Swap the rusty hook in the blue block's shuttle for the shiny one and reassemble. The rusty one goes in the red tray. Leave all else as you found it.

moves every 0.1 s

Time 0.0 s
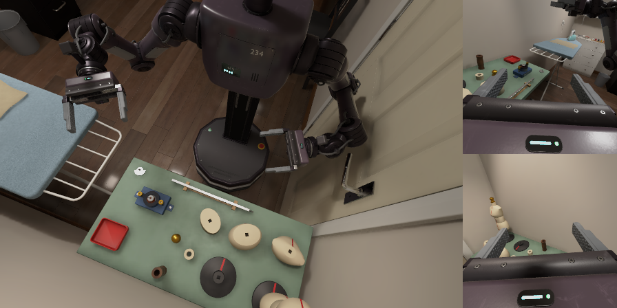C566 R430625320527507404404505473110e424679429 L538664324401507489489490599110e625675402

R501499501 L501499501
R501498501 L501498501
R501495501e500495500 L500495501e500495499
R501490501e501490500 L500490501e500490499
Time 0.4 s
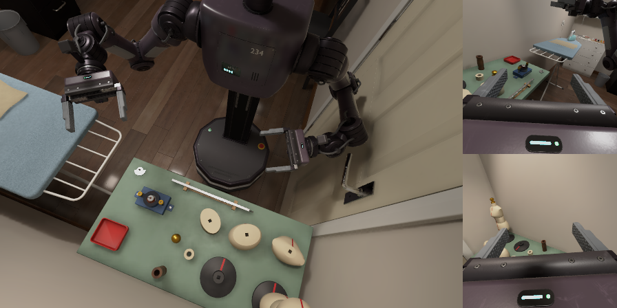C566 R430624320527507404404505473110e424678429 L538662324401507489489490599110e625674402

R501485501e501486500 L501486501e500485500
R501482501e500482500 L501482501e500482500
R501478501e498479500 L501478501e500480499
R500474501e495476498 L501474501e500480498
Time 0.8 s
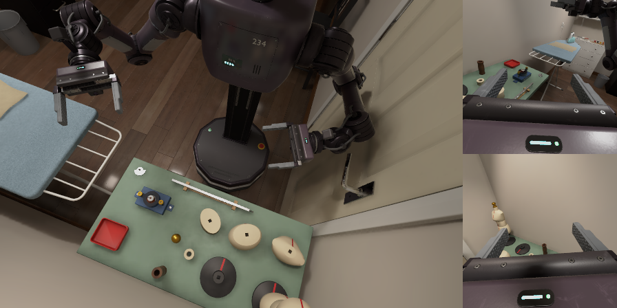C566 R431615320527507404404505473110e424670429 L538654324401508489489490599110e625667402

R500474501e496477498 L500475501e500480498
R501478501e499479500 L500478501e500480499
R501480501e501480501 L501480501e500480500
R501480501e501480500 L501480501e500480500
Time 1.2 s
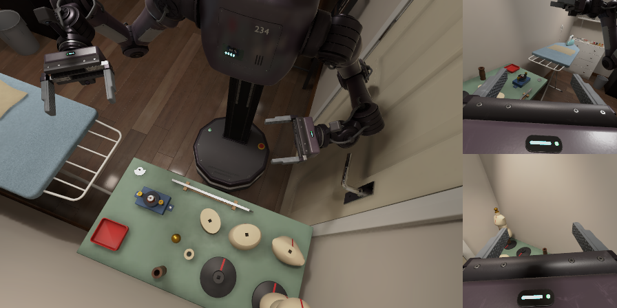C566 R430605320527507404404505473110e423661428 L538644324401508489489490599110e625658402

R501479501e500480499 L501479501e500480499
R501480501e500480500 L501480501e500480499
R501479501e500480500 L500480501e500480499
R501478502e499479500 L500479501e500480499
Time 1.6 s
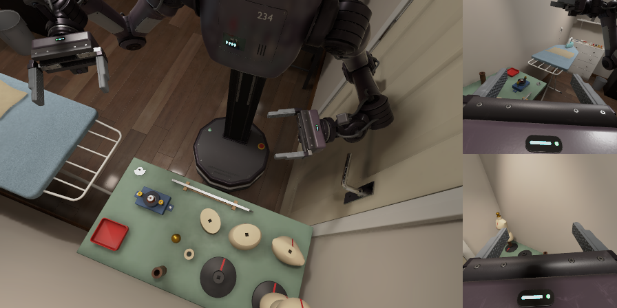C566 R431596320527507404404505473110e423652428 L538635324401508489489490599110e625649402

R500479502e500480500 L501479501e500480499
R500480501e501481500 L501481501e500480500
R501479501e500480500 L501480501e500479500
R501478501e499479500 L501479501e500480499
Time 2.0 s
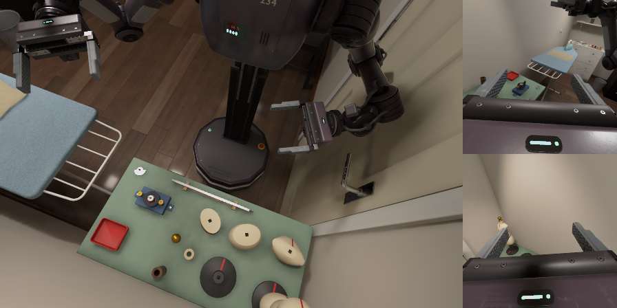C566 R430587320527507404404505473110e423643428 L538626324401508489489490599110e625640402

R501480501e500480500 L501480501e500480499
R501481501e501481500 L501480501e500480500
R501480501e501481500 L501480501e500480500
R501478501e499479500 L500479501e500480499
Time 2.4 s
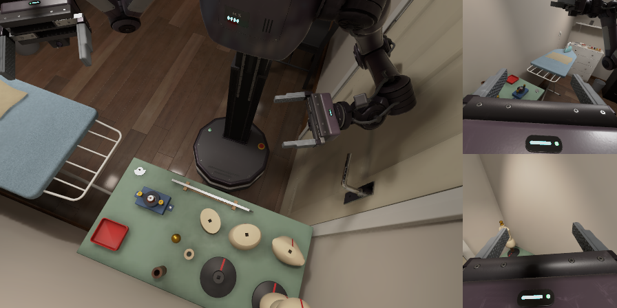C566 R430578320527507404404505473110e423634428 L538617323401508489489490599110e625631402

R501478501e499479500 L500479501e500480499
R501480501e500480500 L501479501e500479499
R501479502e500480500 L501479501e500480500
R501479502e500480500 L501480501e500480500
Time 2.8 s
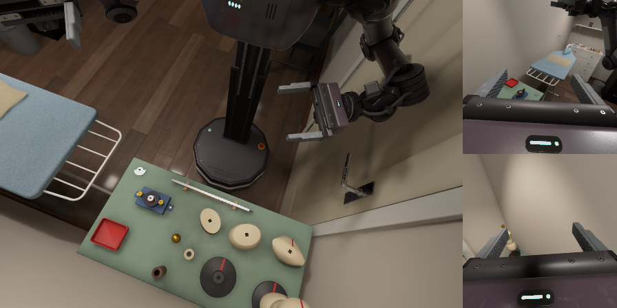C566 R431569320527507404404505473110e423624428 L538608323401508489489490599110e625622402

R501481501e501481500 L501481501e500480500
R500485501e504483501 L501485501e500480501
R500489501e505487502 L501489501e500483501
R501493501e502493501 L501494501e500491500
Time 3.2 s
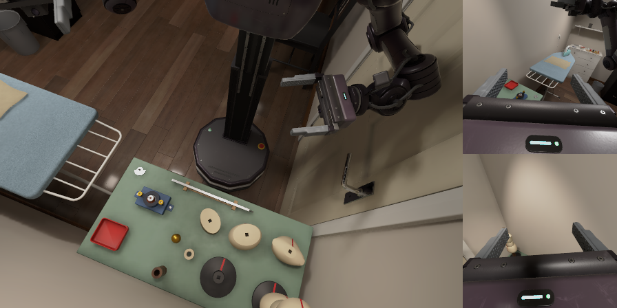C566 R430563320527507404404505473110e424617429 L538602324401507489489490599110e625613402

hold
hold
L500498501
hold
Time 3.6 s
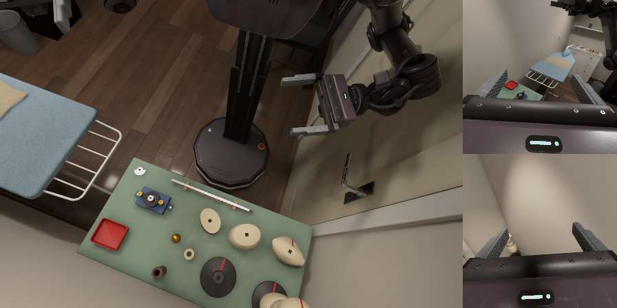C566 R430563320527507404404505473110e424617429 L538602323401508489489490599110e625613402

hold
B500500502
B500498508
B499496517
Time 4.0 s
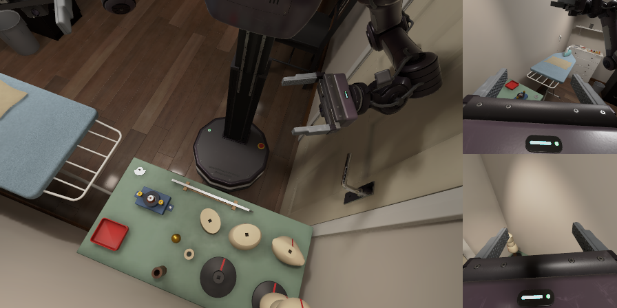C566 R432563318529507405404505471110e424617428 L539602324401507488487490599110e625613403

B499494527
B498493536
B498491545
B498489553
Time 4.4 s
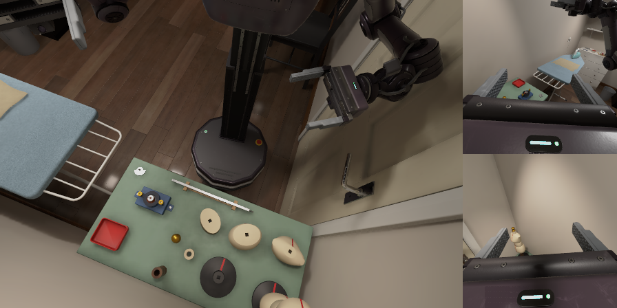C566 R441563309540507409408505460110e420617418 L546602327403507476475490596110e623613415

B498488559
B498487565
B498486570
B497485574
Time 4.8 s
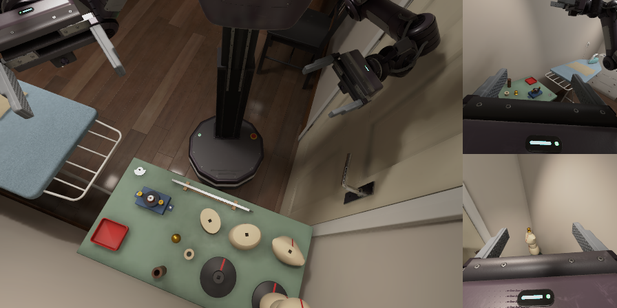C566 R458563295558507419419505442110e416617399 L558602335410507456456490589110e615613436

B497484577
B498484579
B498484579
B497484577
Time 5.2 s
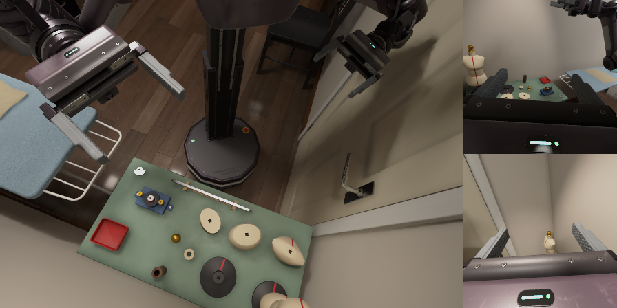C566 R482563285576507435435505424110e416616375 L569602347424507436436490576110e600613459

B497484576
B498485573
B498486568
B498487563
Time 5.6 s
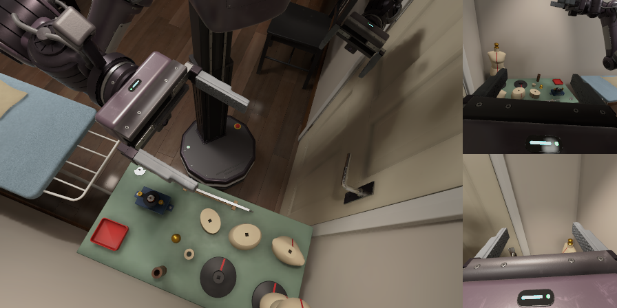C566 R505563280588507454453505412110e421616353 L576602360439508421421490560110e582613477

B498489557
B498490550
B498492541
B498493533
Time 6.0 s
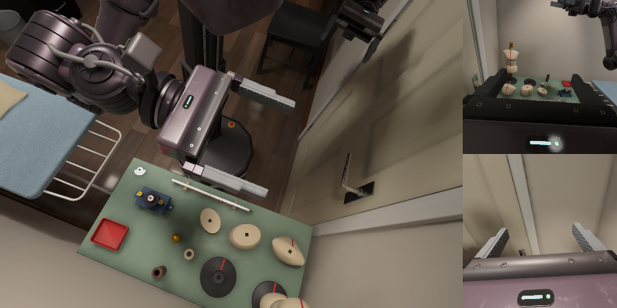C566 R521563280594507467467505406110e427616339 L579602370452508413413490548110e567613486

B499495524
B499497514
hold
hold
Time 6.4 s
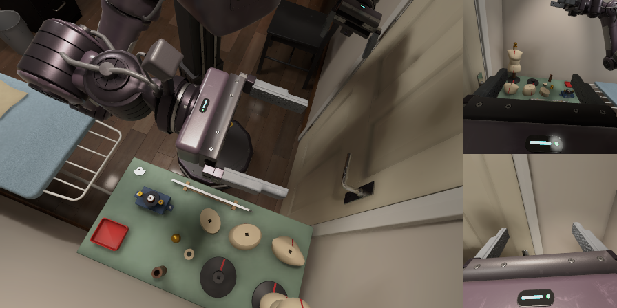C566 R524563280595507470470505405110e430617335 L580602372455508411411490544110e562613489

B500500500
hold
R502500501
R505500500501500499500e498498499
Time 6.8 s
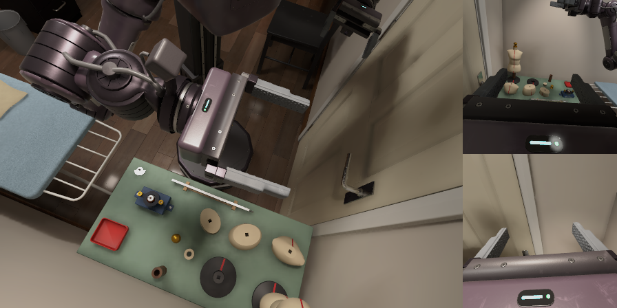C566 R526563280595507471470505405110e430617335 L580602372455507411411490544110e562613489

R509501499e496496498
R512502498502501499500e495495497
R516504498503501499500e494494496
R519507498503501499500e493492496
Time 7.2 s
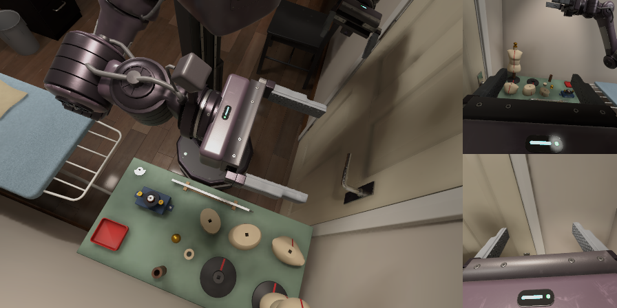C566 R532565279595507470469509405110e428614333 L580602372455507411411490544110e562613489

R521509498504502498500e492491496
R522513498506503498500e491491496
R523519498508504498500e491489495
R523524498509504499500e490488495
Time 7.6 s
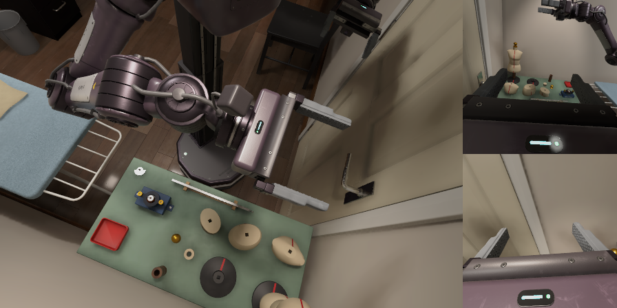C566 R543572278594508466465520408110e424610331 L580602372455507411411490544110e562613489

R521531498510506499500e490486495
R518538499512507500500e489486495
R514545500513508501500e490485494
R508552501514510502500e490483494
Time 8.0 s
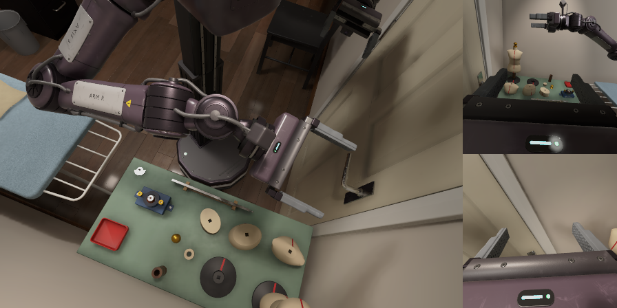C566 R550590277589517458455536418110e419603328 L580602372455507411411490544110e562613489

R500560503515512504500e490482494
R491565505516514505500e490482494
R482569506516516506500e491482494
R472572508516517508500e492481493
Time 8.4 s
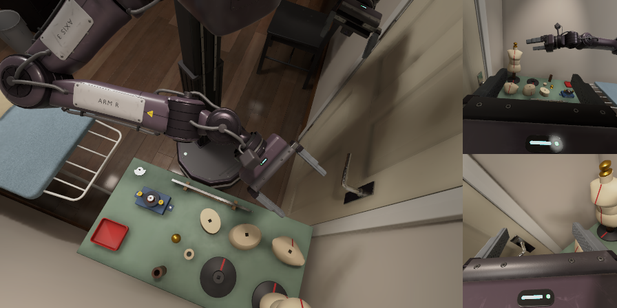C566 R545620279576536446435548441110e415595326 L580602372455507411411490544110e562612489

R461573511515518509500e493481494
R451571514514518511500e493481495
R442567517513519512500e494482495
R434562520511520513500e495483495
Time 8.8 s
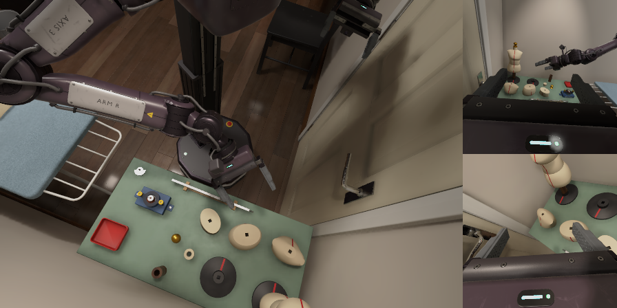C566 R522652284550560437414544473110e412586323 L580602372455507411411490544110e562613489

R428554521510520514500e496483495
R425545522509519514500e496482496
R424537523507518514500e497484496
R426528522505517514500e498487497
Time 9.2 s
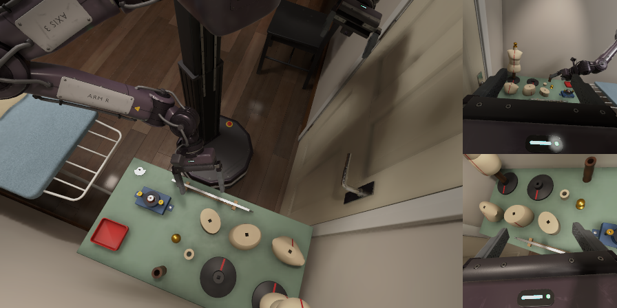C566 R488671293517575436403525503110e410578321 L580602372455507411411490544110e562613489

R429519521504516513500e499488497
R435512520503514512500e500489497
R442507518502512511500
R451503515501510509500
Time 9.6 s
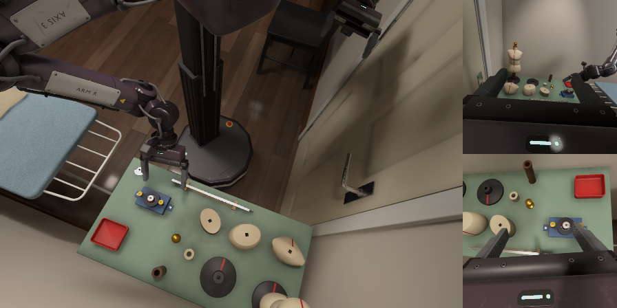C566 R459676300491578438403507524110e410572319 L580602372455507411411490544110e562613489

R460501513501508507500
R471499510500506506500
R482499507500504504500
R491499504
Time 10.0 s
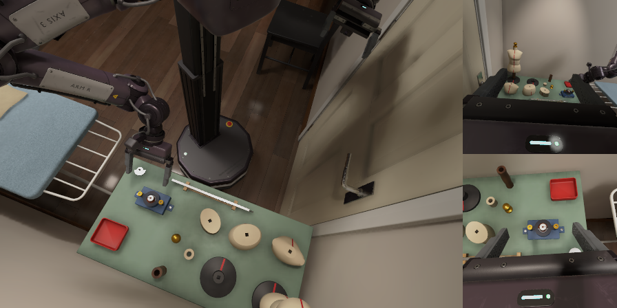C566 R448676303480577439405500531110e409570319 L580602372455508411411490544110e562613489

R497499502500501501500
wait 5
R500499501
hold
hold
